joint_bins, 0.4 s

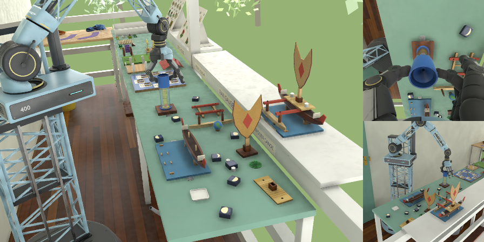R joints -81 41 10 102 -12 38 43, 80 672 173, 1 1 -100, 57 82 1, 51, tips 0 -39 162, 30 94 177, 0 35 160, -30 94 177. Torso joints 685. Camera 1463 -457 781, -67 60 -43, 69 73 -6

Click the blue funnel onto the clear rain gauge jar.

128 125 129 128 129 130 128 59 128 128 128 128 128 128 128 128 128 128 128 128 128
